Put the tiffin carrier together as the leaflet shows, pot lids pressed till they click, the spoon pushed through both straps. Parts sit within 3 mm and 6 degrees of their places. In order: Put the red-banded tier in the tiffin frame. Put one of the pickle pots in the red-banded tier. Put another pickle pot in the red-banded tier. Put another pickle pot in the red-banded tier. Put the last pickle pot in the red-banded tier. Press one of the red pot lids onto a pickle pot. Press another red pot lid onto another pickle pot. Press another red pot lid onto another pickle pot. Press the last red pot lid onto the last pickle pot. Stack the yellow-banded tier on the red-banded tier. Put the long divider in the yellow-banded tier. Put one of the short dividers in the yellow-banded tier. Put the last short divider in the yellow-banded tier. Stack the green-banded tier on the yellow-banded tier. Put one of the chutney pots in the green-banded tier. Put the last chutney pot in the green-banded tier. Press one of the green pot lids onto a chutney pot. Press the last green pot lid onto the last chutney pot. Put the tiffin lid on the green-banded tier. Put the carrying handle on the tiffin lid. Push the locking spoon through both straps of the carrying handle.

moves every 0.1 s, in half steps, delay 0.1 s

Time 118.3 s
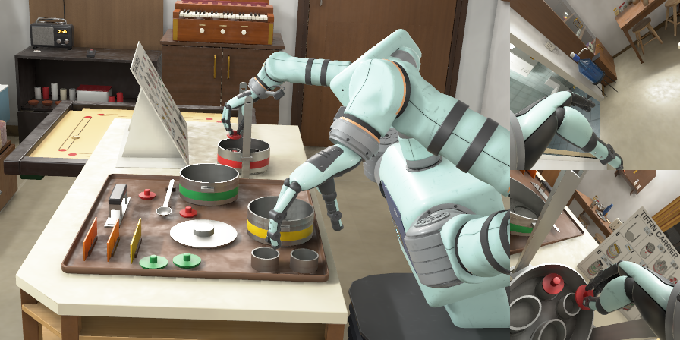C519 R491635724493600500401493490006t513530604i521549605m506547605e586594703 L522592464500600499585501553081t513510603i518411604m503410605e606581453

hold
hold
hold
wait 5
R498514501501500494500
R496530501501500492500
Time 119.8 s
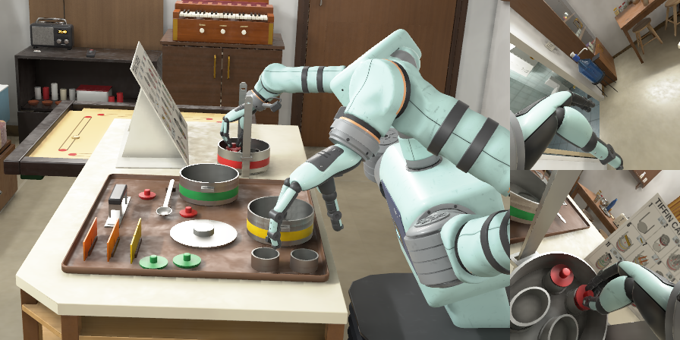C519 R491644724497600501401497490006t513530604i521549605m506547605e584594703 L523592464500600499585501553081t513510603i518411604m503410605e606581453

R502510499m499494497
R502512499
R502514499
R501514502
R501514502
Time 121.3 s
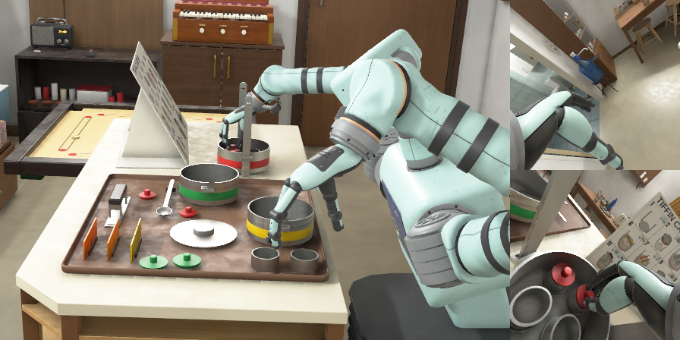C519 R491645724497600501401497490009t512528604i521551605m505549605e583594703 L523592464500600499585501553081t513510603i518411604m503410605e606581453

Rt500495500m500505500
Rm500506500
Rt500496500m499505501
Rm499505501
R502496499t500501500
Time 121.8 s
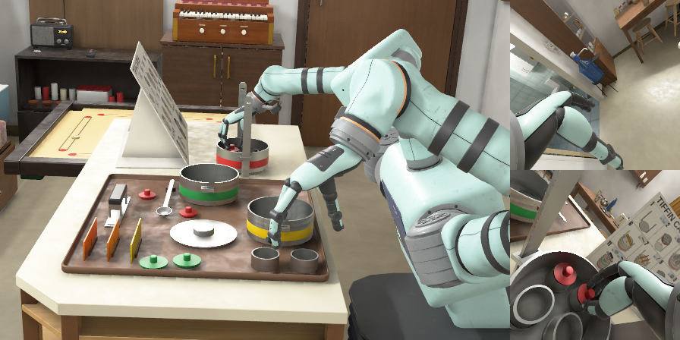C519 R491645724496600501401497490018t512524604i521555605m505553605e583594703 L523592464500600499585501553081t513510603i518411604m503410605e606581453

Rm500503501
R501496502t500502500
R501490502m500502501
R502468499m500502501
R502444499m500501501
R499420496m501499500
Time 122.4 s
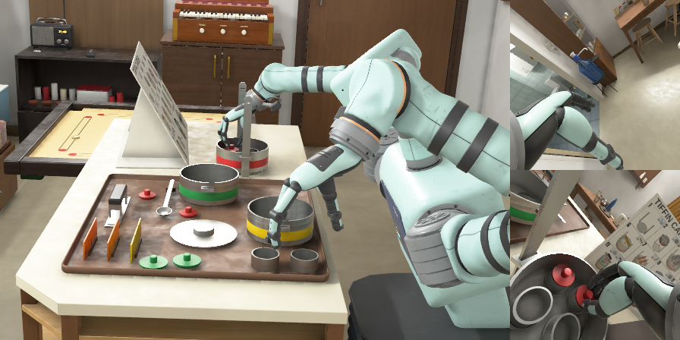C519 R491642724496600501401497490018t512525604i521555605m504556606e584594703 L522592464500600499585501553081t513510603i518411604m503410605e606581453

R495408489t500496500i499503500m501502499
R476424466t500495501i499504500m501503499
R456452438500504500500
R445486422
R441512417500504503500
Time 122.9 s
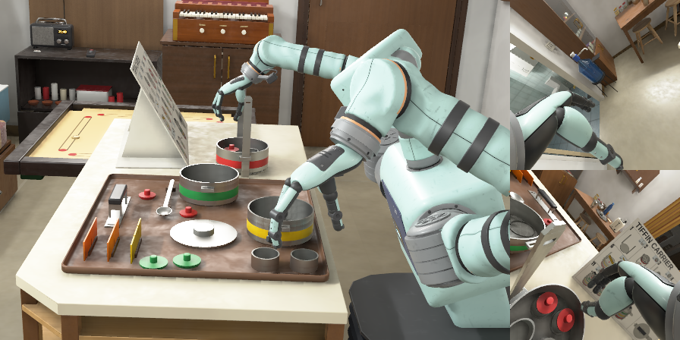C519 R486623716497600501400497491024t512521605i520558605m505558605e580593702 L523592464500600499585501553081t513510603i518411604m503410605e606581453

R438522416500506503500
R440524415500506503500
R439524413500504503500
R439524413500504503500
R440524415500504503500
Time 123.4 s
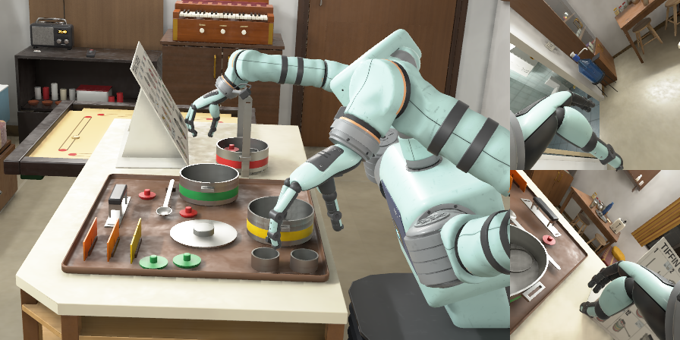C519 R470629692496600501400496496026t512520605i520559605m506559605e568595703 L523592464500600499585501553081t513510603i518411604m503410605e606581453

R440524415500504503500e425518492
R440522415500506503500
R441522417500506503500
R445522422498504501500
R448520427500504503500
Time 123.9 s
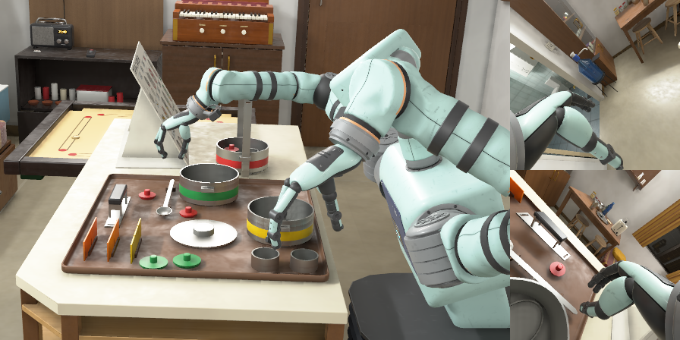C519 R455637668494600501400494501026t512520605i520559605m506559605e548600698 L522592464500600499585501553081t513510603i518411604m503410605e606581453

R458516441500504503500
R472510456
R484504474
R495500489
R498500497
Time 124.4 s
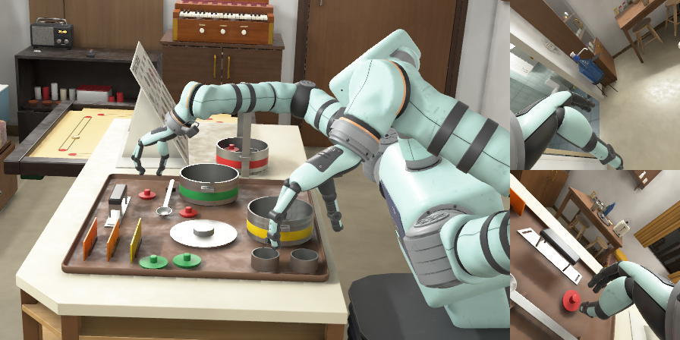C519 R445641653494600500400494503026t512520605i520559605m506559605e535603692 L522592464500600499585501553081t513510603i518411604m503410605e606581454

R498500497
R500498497
hold
hold
hold
R503498500500502500500
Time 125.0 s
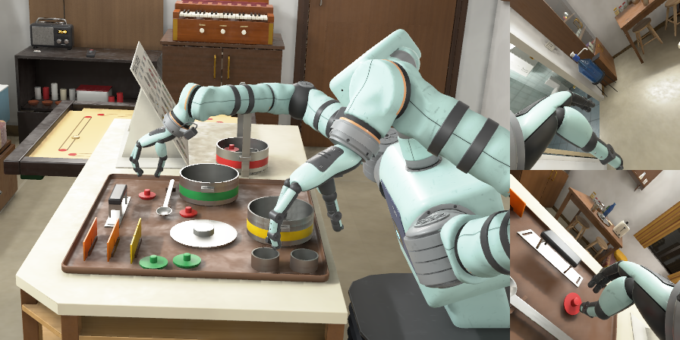C519 R445642652494600500400494503026t512520605i520559605m506559605e534604691 L522592464500600500585501553081t513510603i518411604m503410605e606581453

hold
R502496499
hold
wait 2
R500516500500500503500
R498536501
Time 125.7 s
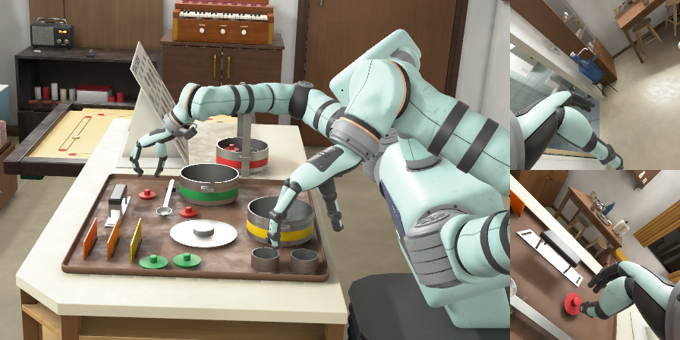C519 R445642652494600500400494504026t512520605i520559605m506559605e534604691 L522592464500600500585501553081t513510603i518411604m503410605e606581453

R501540502
R501536502t501505500i500497500m500497500e497508500
R501524502t501508500i500494500m500495500
R502514499m500495500
R502508499t500506500i500494500m500495500
